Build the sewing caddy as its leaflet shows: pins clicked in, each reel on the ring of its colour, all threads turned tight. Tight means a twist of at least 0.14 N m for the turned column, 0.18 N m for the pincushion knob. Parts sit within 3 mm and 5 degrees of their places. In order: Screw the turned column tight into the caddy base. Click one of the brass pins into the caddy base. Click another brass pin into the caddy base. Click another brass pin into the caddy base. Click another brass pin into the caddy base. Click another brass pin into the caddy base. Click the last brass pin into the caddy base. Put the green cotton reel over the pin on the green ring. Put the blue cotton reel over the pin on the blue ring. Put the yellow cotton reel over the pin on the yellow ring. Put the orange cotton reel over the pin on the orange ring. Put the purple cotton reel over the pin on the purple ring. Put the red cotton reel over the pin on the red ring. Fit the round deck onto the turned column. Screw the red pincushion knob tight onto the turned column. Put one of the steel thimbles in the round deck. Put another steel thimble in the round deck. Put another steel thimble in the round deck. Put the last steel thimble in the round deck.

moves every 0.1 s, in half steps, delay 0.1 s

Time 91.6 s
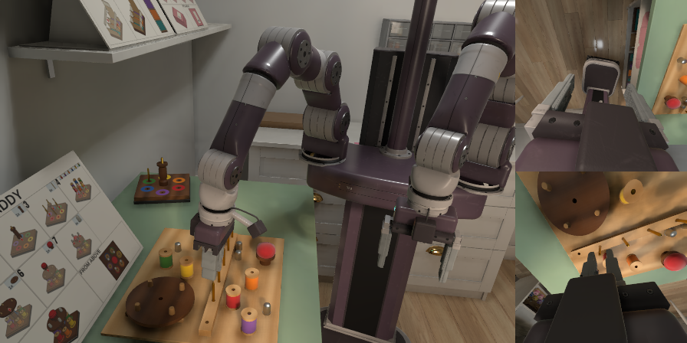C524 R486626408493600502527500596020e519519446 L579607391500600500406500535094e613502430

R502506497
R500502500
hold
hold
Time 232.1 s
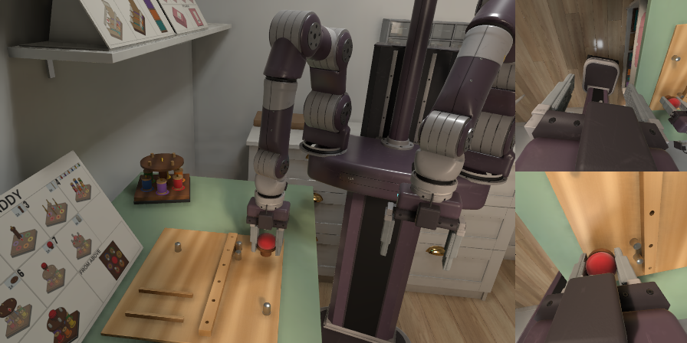C524 R516637446500600501402500520048e524511457 L579600391500600500406500535094e613496430

R482488522499496502500
R468480541500492500500
R452474559500486500500 L501498503
R439470575500480500500
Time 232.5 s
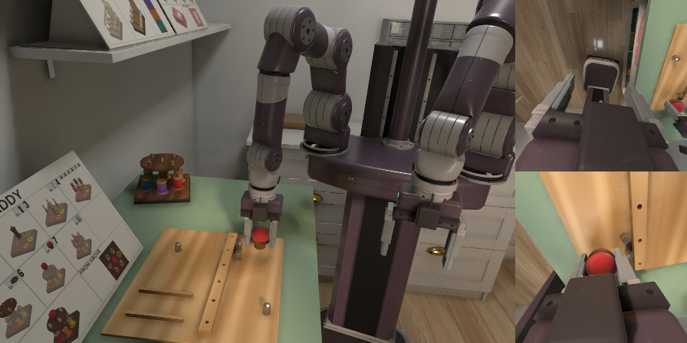C524 R510634452500600500401500516048e522509461 L579600391500600500406500535094e612496430

R435470587502476501500
R433468590503474502500
R435470594503472502500
R435468594503470502500
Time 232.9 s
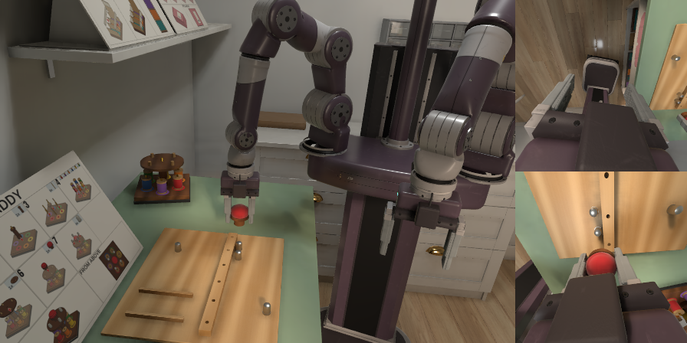C524 R495628471501600499400501495048e514503479 L579600391500600500406500535094e612496430

R437468595503470502500
R437468595503472502500
R438470593504472500500
R436470592504472500500
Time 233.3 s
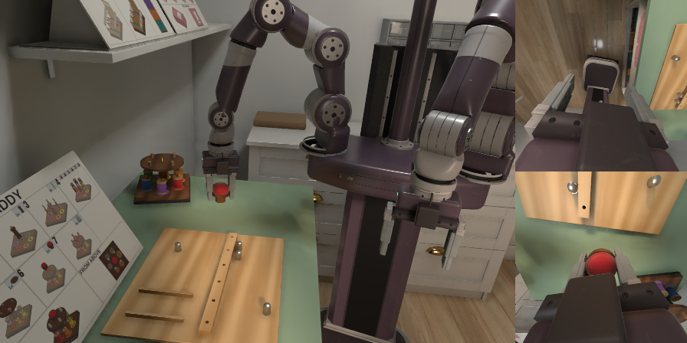C524 R481622490501600499403500474048e511501492 L579600391500600500406500535094e612496430

R436470592505470503500
R438470593505470503500
R438470593505472503500
R436470592504472500500
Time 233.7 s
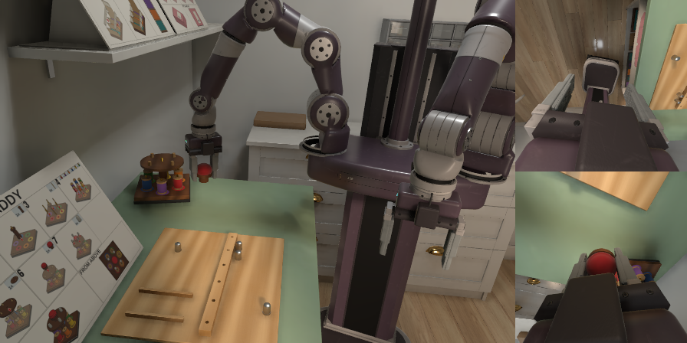C524 R469617506500600500410500457048e509501500 L579600391500600500406500535094e612496430

R434472591504470500500
R438478582503474502500
R445482570502478504500
R456486553503482502500
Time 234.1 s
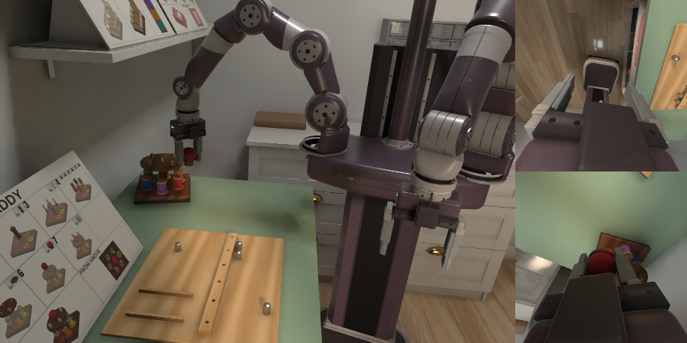C524 R454612525499600501421500439048e502505510 L579600391500600500406500535094e613496430

R464490539503486502500
R469494531502488501500
R470494526500490500500
R468496525500490500500
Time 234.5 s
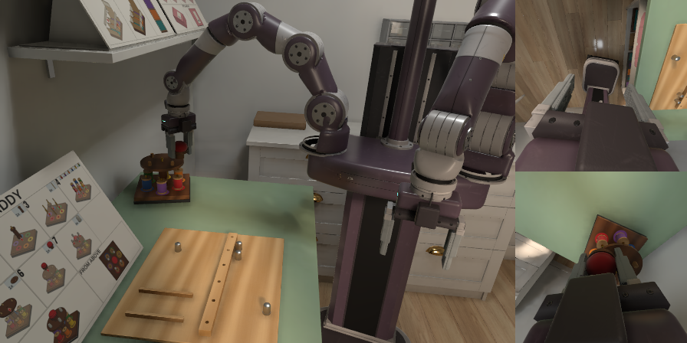C524 R446611532499600502427501432048e498509514 L579600391500600500406500535094e613496430

R468498525499492502500
R467502522500492500500
R465504518500492500500
R464506516498492499500
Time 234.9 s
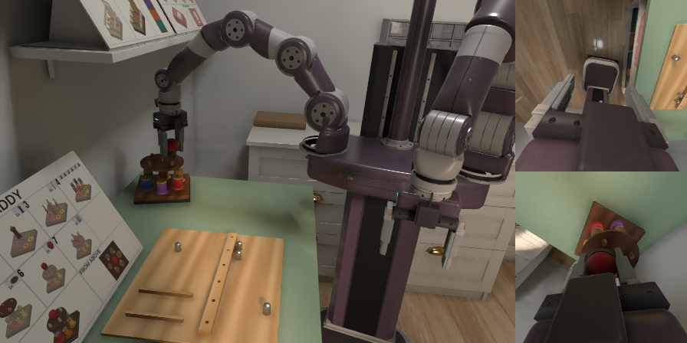C524 R440611536500600502431501428048e495513516 L579600391500600500406500535094e613496430

R464504516498492499500
R470504514500492500500
R477504511499494502500
R489504507
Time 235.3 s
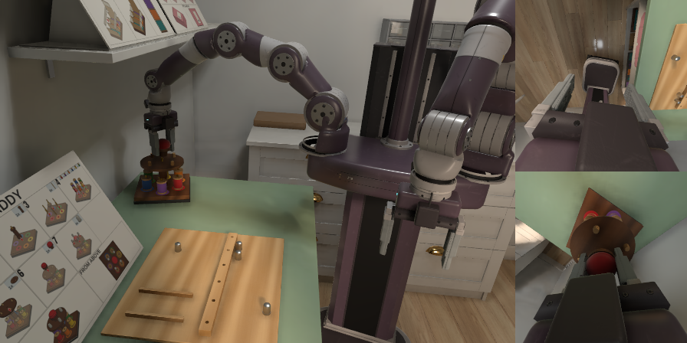C524 R432613540500600500435500424048e489521518 L579600391500600500406500535094e613496430

R499504502
hold
hold
R502498501
hold
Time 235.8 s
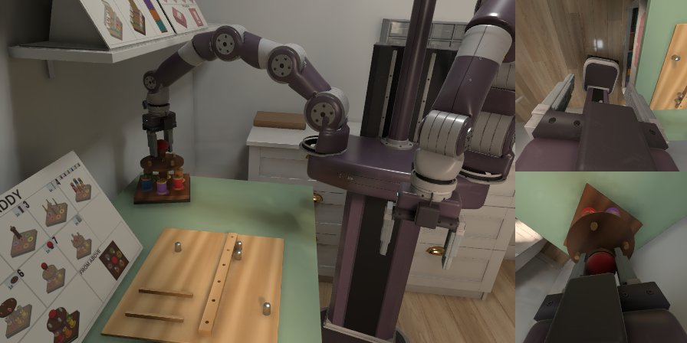C524 R431613540500600500436500424048e488522519 L579600391500600500406500535094e613496430

hold
hold
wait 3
R504502498
R506506499503500499500
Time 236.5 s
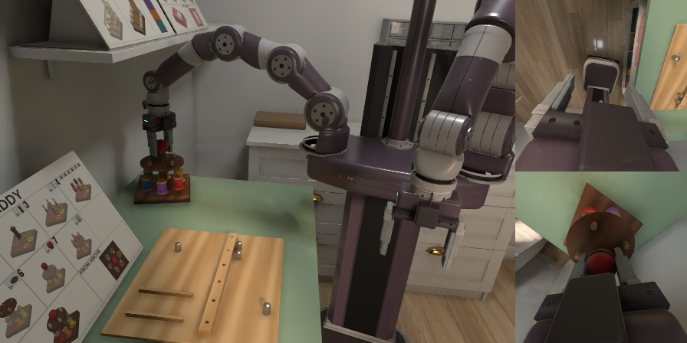C524 R431614540500600500436500424048e488522519 L579600391500600500406500535094e613496430

R506510499
R503510499
R503510499
R503508499
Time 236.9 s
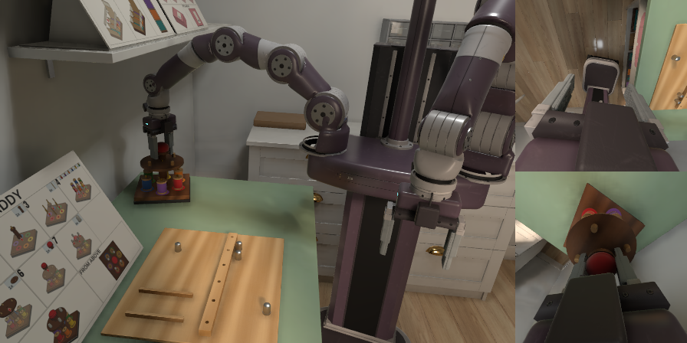C524 R432616540500600501436501424048e488523518 L579600391500600500406500535094e613496430

hold
hold
R503502499499536502500
R503502499499576502500
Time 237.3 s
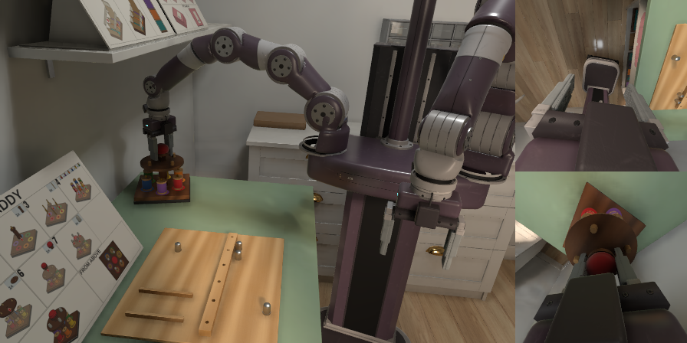C524 R432617540500600502434501425048e488524518 L579600391500600500406500535094e613496430

R503502499499600502500
R503502499499608502500
R503502499498612503500
R503502499498614503500
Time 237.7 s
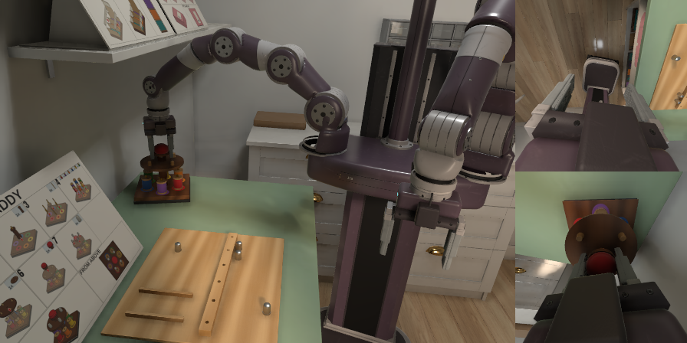C524 R432617540501600502402501478048e488524518 L579600391500600500406500535094e613496430

R503502499498616503500
R503502499499614502500
R503502499501614503500
R503502499501616503500
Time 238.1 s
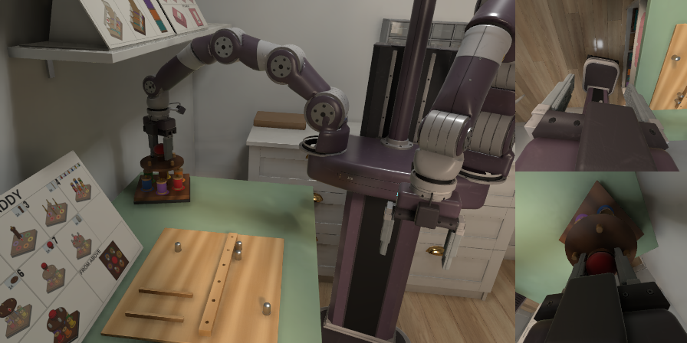C524 R431617540501600501424500566048e488524519 L579600391500600500406500535094e613496430

R504502500501616503500
R504502500501614503500
R504502500499614502500
R504502500500614500500
